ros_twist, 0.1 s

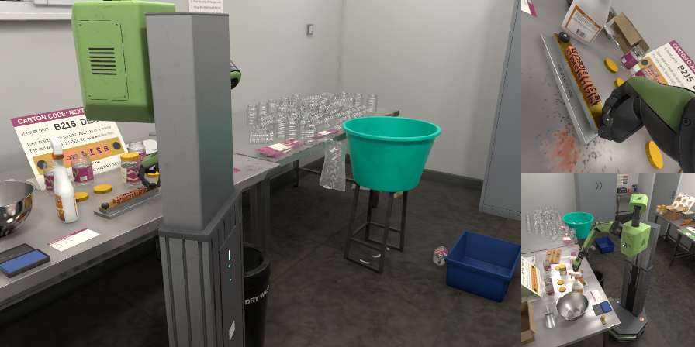R 278 -503 46, 13 -14 -98, 96 26 9, 24, tips 15 27 125, 24 66 125, 7 67 125, -10 40 66. Base. Camera -455 881 614, 21 -92 -33, -97 -23 -1

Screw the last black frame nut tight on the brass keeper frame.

twist: {linear: {x: 0.000, y: 0.000, z: 0.000}, angular: {x: 0.00, y: 0.09, z: -0.17}}
gripper: {position: 0.018}
thumb: {thumb_x: -0.002, thumb_y: 0.061, thumb_z: -0.001}
index: {index_x: 0.000, index_y: -0.041, index_z: 0.000}
middle: {middle_x: 0.000, middle_y: -0.050, middle_z: 0.000}
ring: {ring_x: 0.000, ring_y: 0.000, ring_z: 0.000}
cmd_vel: {linear: {x: 0.000, y: 0.000}, angular: {z: 0.00}}
